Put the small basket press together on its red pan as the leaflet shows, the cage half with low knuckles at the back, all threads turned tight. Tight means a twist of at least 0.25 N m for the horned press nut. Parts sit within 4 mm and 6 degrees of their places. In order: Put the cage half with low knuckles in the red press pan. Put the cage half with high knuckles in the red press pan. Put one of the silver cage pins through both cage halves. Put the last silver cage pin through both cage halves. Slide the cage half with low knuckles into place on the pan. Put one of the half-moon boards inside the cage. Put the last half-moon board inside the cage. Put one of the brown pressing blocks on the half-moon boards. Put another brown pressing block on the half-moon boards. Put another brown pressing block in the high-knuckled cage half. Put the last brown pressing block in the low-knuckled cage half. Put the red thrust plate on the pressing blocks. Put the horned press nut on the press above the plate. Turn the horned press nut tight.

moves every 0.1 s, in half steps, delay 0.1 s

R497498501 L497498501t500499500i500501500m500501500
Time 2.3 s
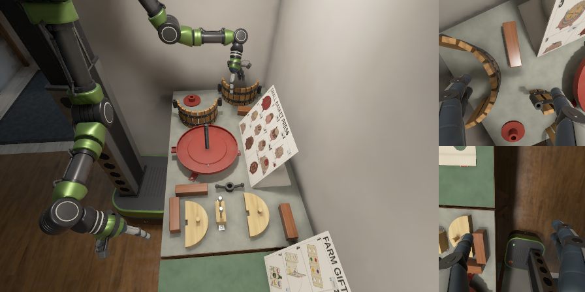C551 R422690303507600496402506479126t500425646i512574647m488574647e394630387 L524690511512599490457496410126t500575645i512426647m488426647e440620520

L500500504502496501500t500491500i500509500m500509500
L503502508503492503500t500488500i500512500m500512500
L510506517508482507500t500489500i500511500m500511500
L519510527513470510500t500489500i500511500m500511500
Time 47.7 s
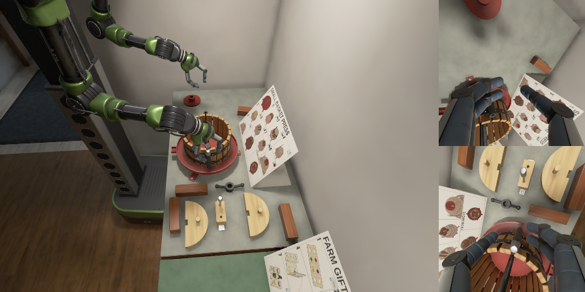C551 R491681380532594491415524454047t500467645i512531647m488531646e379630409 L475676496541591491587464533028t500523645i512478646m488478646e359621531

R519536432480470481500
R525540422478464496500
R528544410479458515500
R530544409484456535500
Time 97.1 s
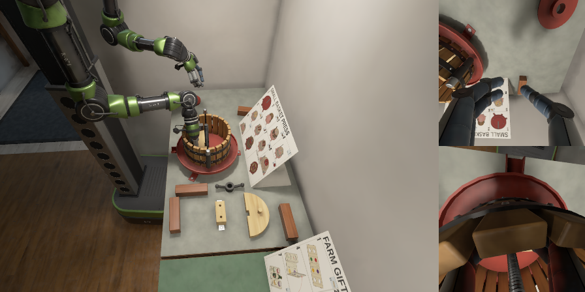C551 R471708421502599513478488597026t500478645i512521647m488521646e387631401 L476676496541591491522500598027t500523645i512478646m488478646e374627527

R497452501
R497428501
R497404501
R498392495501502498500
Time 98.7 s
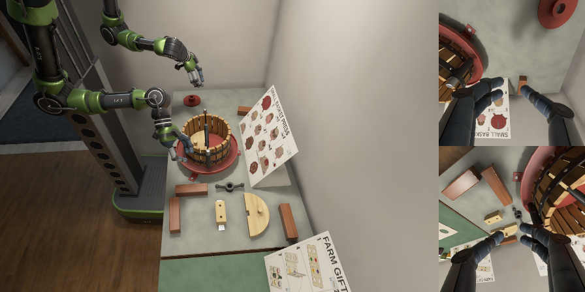C551 R466676375551584482535499594026t500478646i512521647m488521646e358624403 L475676496541591491522500598027t500523645i512478646m488478646e374627527

R493496474496510490500
hold
R499500497498502499500
hold
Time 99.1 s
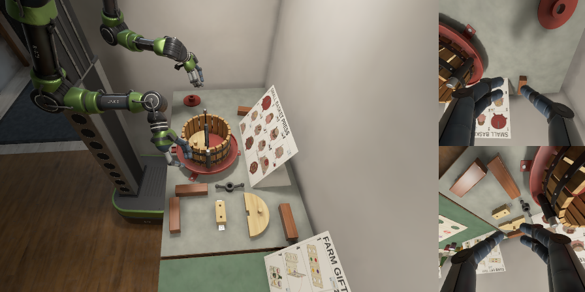C551 R466676373553582479538499592026t500478646i512521647m488521646e357624405 L475676496541591491522500598027t500523645i512478646m488478646e374627527

hold
hold
hold
B502498501
B509492503
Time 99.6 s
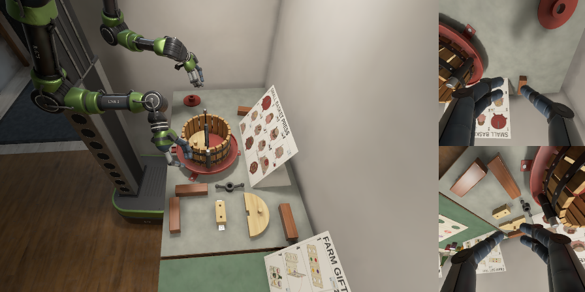C551 R466676373553582478538500592026t500478646i512521647m488521646e357624404 L475676496541591491522500598027t500523645i512478646m488478646e374627527

B519484506
B530477510
R510506491 B538470513
B544465515
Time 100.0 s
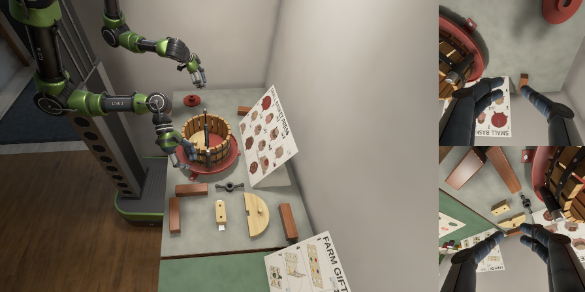C551 R476675368554582479536500593026t500478646i512521647m488521646e370624394 L483675491542590491520500598027t500523645i512478646m488478646e384627517

B548461516
B550460516
B548461516
B545464516
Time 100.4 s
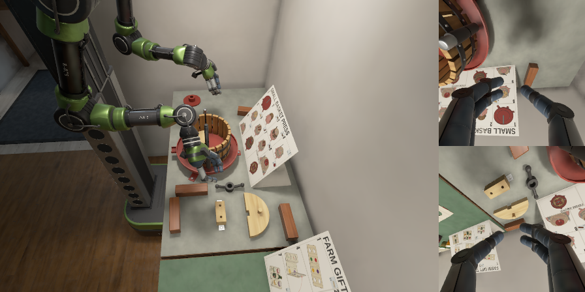C551 R502676354554582482532499595026t500478646i512521647m488521646e394624376 L503676478542591494515500599027t500523645i512478646m488478646e401627500

B540468514
B534473511
B525480508
B515488506
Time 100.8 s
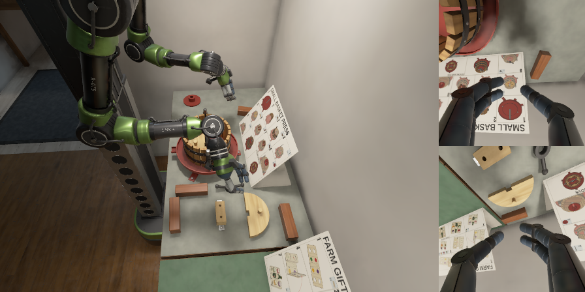C551 R522676345555582485528499596026t500478646i512521647m488521646e411624364 L518676469542591496511500599027t500523645i512478646m488478646e414627488

hold
hold
hold
hold
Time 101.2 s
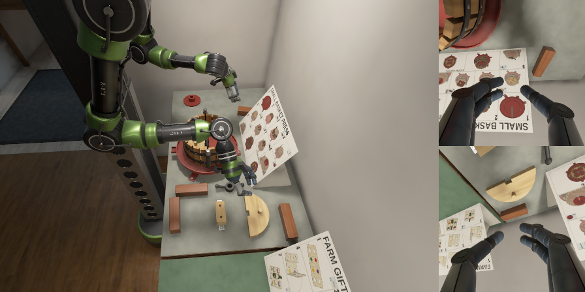C551 R524676344555582485527500596026t500478646i512521647m488521646e412624363 L519676468542591496510500599027t500523645i512478646m488478646e415627487

hold
hold
hold
hold
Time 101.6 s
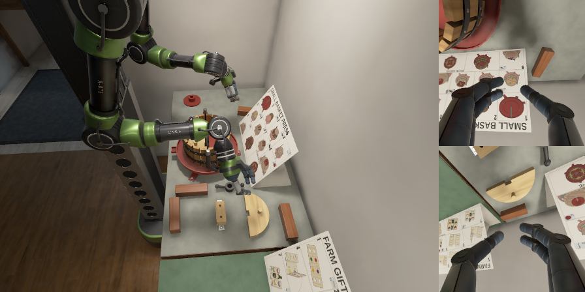C551 R525676344555582485527500596026t500478646i512521647m488521646e413624363 L520676468542591496510500599027t500523645i512478646m488478646e415627487

hold
R497502501504506500500t500499500i500501500m500501500 L499502504498494499500t500502500i500498500m500498500
R502508501510514502500t500496500i500504500m500504500 L501506507494486500500t500510500i500490500m500489500
R509518499519528501500 L506514511488472502500t500519500i500481500m500481500
